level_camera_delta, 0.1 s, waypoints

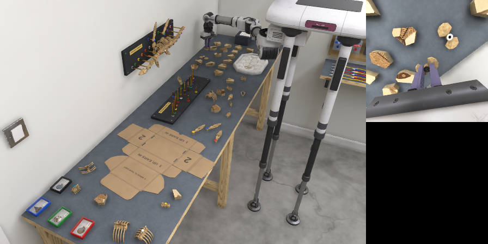R 180 1004 2322, 1 100 0, -85 0 -52, 15. Base. Camera 1062, -1 60 80, 100 1 0

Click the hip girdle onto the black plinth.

R498488490500500500485 B500500500
